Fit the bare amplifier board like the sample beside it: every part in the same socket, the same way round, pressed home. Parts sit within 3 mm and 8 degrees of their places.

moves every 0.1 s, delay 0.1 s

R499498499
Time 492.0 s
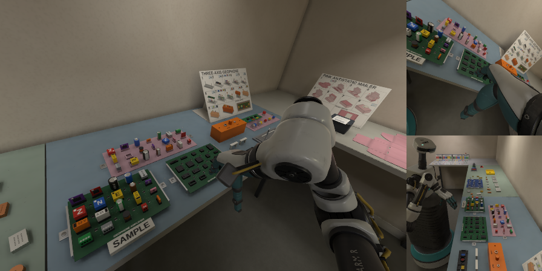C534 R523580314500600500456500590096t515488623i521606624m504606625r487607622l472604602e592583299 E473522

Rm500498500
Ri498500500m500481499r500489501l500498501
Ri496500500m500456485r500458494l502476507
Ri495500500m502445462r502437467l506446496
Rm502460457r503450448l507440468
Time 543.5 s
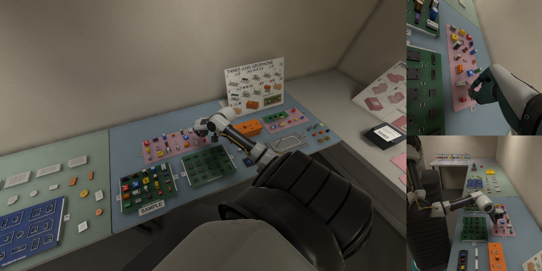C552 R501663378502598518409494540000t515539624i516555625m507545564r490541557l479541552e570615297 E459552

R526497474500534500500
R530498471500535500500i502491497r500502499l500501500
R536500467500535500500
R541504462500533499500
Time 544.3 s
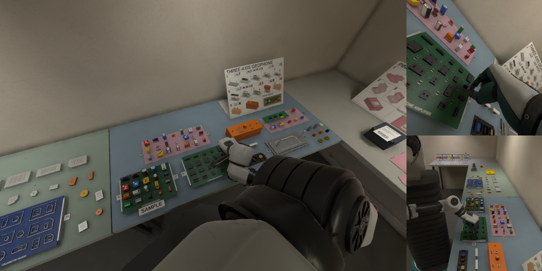C551 R529668351513598512463493593000t515539624i517555626m507545563r490543556l478542551e591606270 E459552

R503512496
R499503500
hold
hold
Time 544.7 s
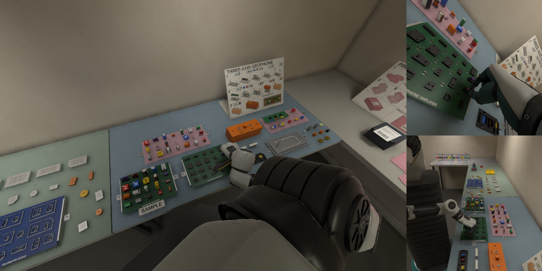C552 R531671350514598512463494593000t515539624i517555626m507545563r490543556l478542551e590607268 E459552

hold
hold
R498500501
hold
hold
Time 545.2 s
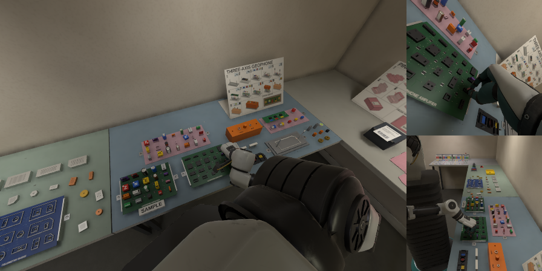C552 R531671350514598512463494593000t515539624i517555626m507545563r490543556l478542551e590608268 E459552

hold
R499500500500503500500
R498501500500505500500
R498503501
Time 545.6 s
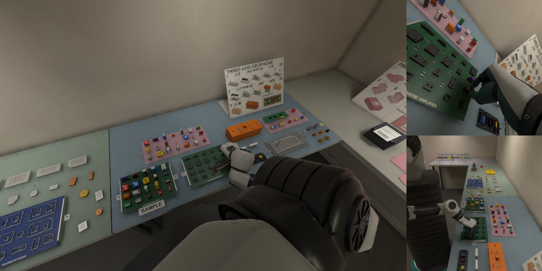C552 R531672350514598511466494594000t515539624i517555626m507545563r490543556l478542551e589608267 E459552

R499503501
R499502500t502508498
hold
hold
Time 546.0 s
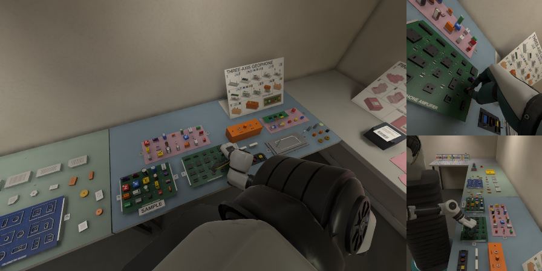C552 R531673351514598511467494594000t515539624i517555626m507545563r490543556l478542551e587610266 E459552

R500501499502500501500t502510497i501488496
R500502499504500501500t503519492i503480491m500499501r500500501l501499501
R500503498506500502500t504526488i505473486
R500505498506500502500t504527487
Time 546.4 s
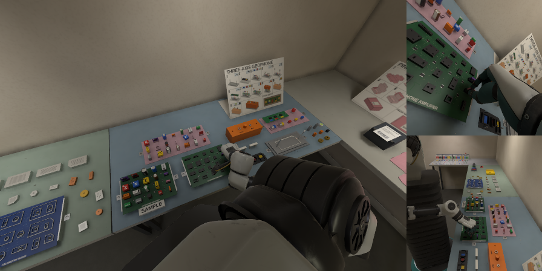C552 R531673351512598517468488594000t515540624i516554625m507544564r490543557l478541552e588610264 E459552

R501506498504500501500m500501499r500500499l500500499
R501507498502500501500
R501507499t505525489
hold
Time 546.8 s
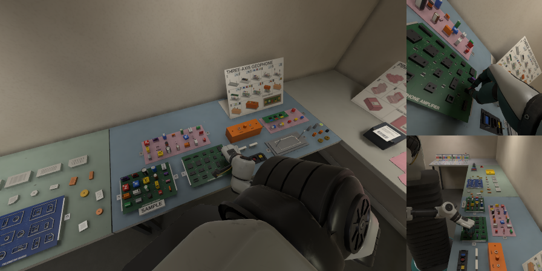C551 R531673351510597522467483593000t514542623i516555626m507545563r490543556l478541551e587610262 E459552

hold
R503507499504501501500t506528486i507468482
R505509498507501503500t508534481i509462476
R505509498505500502500t507535480i509461475
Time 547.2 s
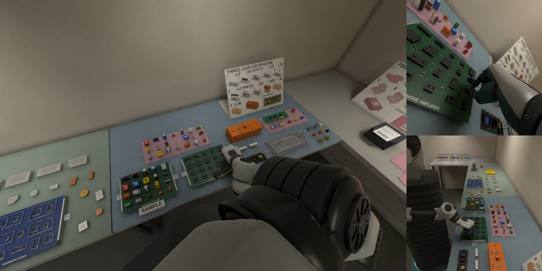C551 R531674350508596528468476592000t515542623i516555626m507545563r490543556l478541551e588609260 E459552

R503509499t506536479i509462475
R500508499t506535479
R497508498
hold
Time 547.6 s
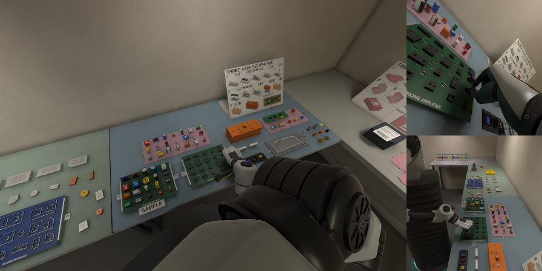C551 R531675350507595529468474591000t513545621i516557626m507545563r490543556l478541551e587610259 E459552

R500506499t507531482i509458474
R503506501
R506507502
hold
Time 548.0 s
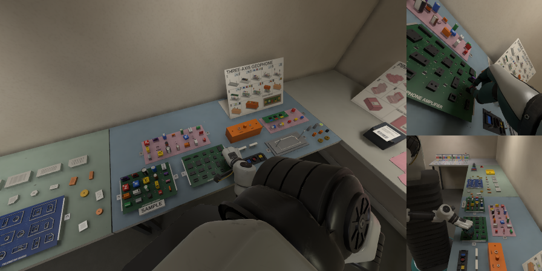C551 R531675350507595530468474591000t514546621i516558626m507545563r490543556l478541551e588610260 E459552

hold
R501508500t506529483i509457473
R499508499
Rt507531482i509458474
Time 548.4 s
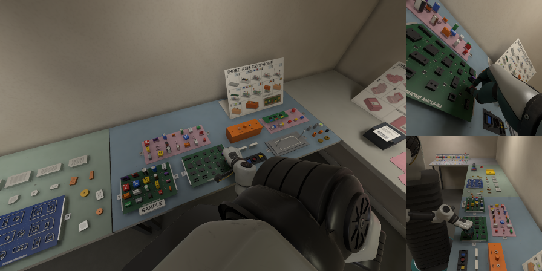C551 R531675350507595530468474591000t513546621i516558626m507545563r490543556l478541551e588610259 E459552

R502508501
R503508501
hold
hold
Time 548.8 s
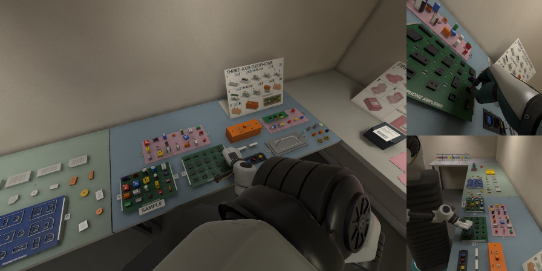C551 R531675350507595530468474591000t513547621i516559626m507545563r490543556l478541551e588610260 E459552

R501504500
R500500499t505523488i506466483
Rt502508496i502488496
Rt500499500i500501500
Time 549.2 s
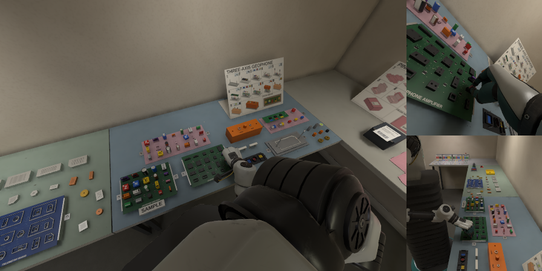C552 R531675349507595529469475591000t513546621i516559626m507545563r490543556l478541551e588610258 E459552

Rt500497500i499503500
Rt500496500i499504499
R499500500t501490502i499504499m500498503r500500503l500500503
Rt501488502i499502499m500499504r500499504l500499503
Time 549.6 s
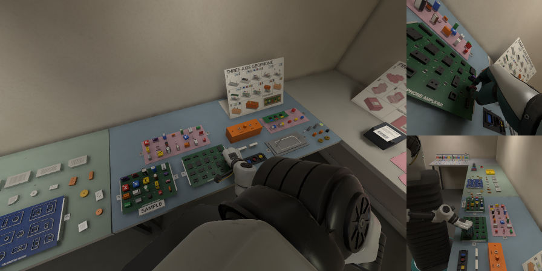C552 R531675349508595529469475592000t514540622i515563626m507545564r490543557l478541551e588610258 E459552

Rt501491502i500500499m499499507r500498507l501498506
R499497500i500499500m499500504r500499504l500499504
R499490500i500499500r500501503l500500503
R498485500i500499500m500500502r500500502l500500502
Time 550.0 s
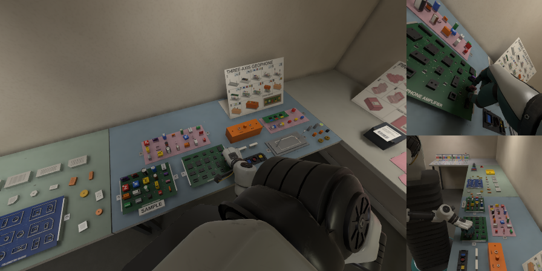C552 R531673349507595529468475592007t514532624i515564625m506544569r490541563l478540557e589609259 E459552

R498488500
Rt501500501i500499500m500500502
Rm500500502r500499501l501500501
Rm500500502r500499501
R498499500499500500500m500500502r500499501
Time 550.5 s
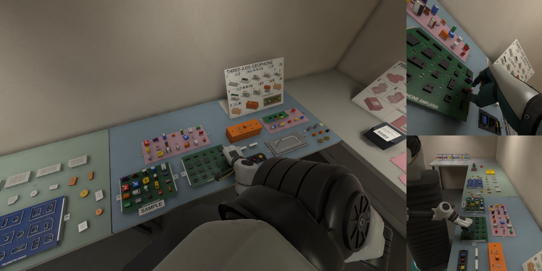C552 R531671349508596529468475592007t515531625i515563625m506543572r490541565l479539559e590607260 E459552

R498497504495498497500m500500502r500500501
R497495506491496495500
R496496504493497497500
hold
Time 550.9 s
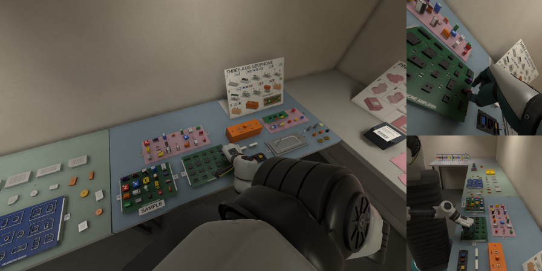C552 R531670350510597521464484592007t515531625i515563625m506543574r490540566l479540559e591607265 E459552

R499499500
Rt500506500i501495500
hold
Rt500506500i501495500
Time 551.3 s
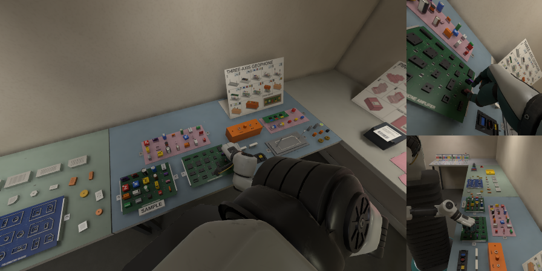C552 R531670350510597520464485592003t515534625i516561626m506543574r490540566l479540559e591606265 E459552

Rt500506500i500495500
Rt500506500i500495500
Ri500495500
Rt500505499i501496499
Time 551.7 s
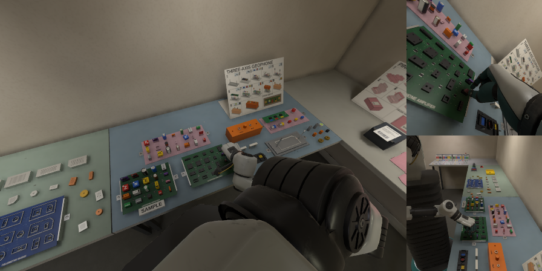C552 R531670350510597520464485592000t515541625i516555626m506543574r490540566l479540559e591606265 E459552

Rt501517493i503484493m500500498r500500498l500500499
Rt502522491i504480491m500500497r500500497l500500497
Rt501512496i502489496m500500497l501500497
Rt501504498i501497499m500500497r500500497
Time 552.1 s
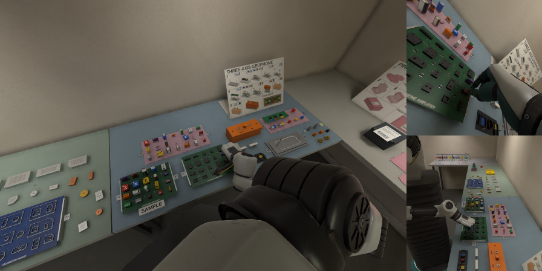C552 R531670350510597520464485592000t515544624i516553625m506543571r490540563l479540557e591606265 E459552

Rt501503498m500500497r500500497l500500498
R499501499m500500497l500500498
R500502498r500501498l500501498
R500503499t500504499l500501499
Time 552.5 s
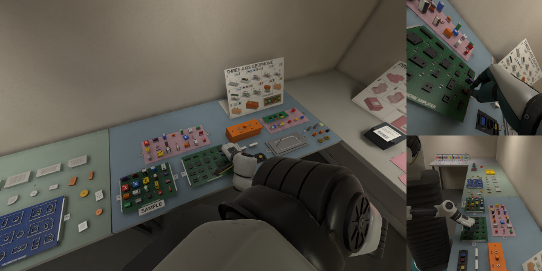C552 R531671350510597520464485592000t515542624i517554625m506543568r491540560l479540554e591607264 E459552

R499503500i500497499r499501500
R499503500t501510497i501491497m500500501l500500501
R499504500t501509497i501492497r500500501
Rt501507498i501493498m500500502r500500502l500499502
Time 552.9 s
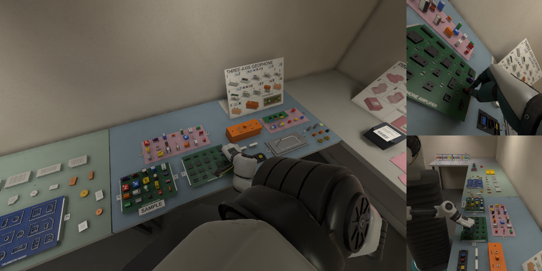C551 R531671350510597521464484592000t514544624i516554626m506543568r490541560l478541555e590607264 E459552

hold
R500503500499500499500i501492497
Rt502507498i502491497m500500501r500500501
hold
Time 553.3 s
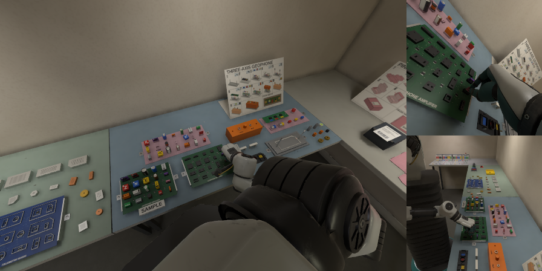C551 R531671350511597520464485592000t514544624i516555626m506543570r490541562l478540556e590608264 E459552

hold
R501503498
R501503497
R502506497t501506498
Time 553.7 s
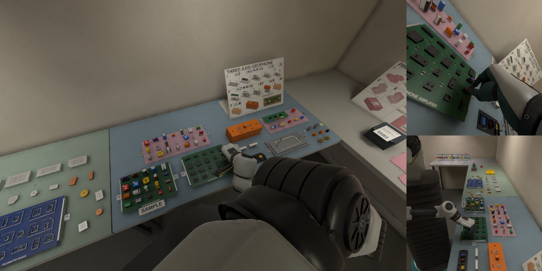C551 R531671350511597521464485592000t515545624i517555626m506543570r490541563l478540556e591607264 E459552

R502509497i501490497
R503510497
R504512497
hold
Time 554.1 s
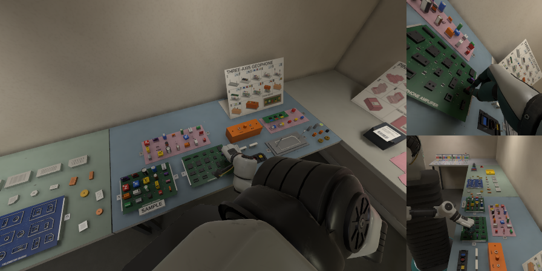C551 R531672350510597522463483591000t514545624i516557627m506543570r490541563l478540556e590608264 E459552

R504512497
hold
hold
R507512498
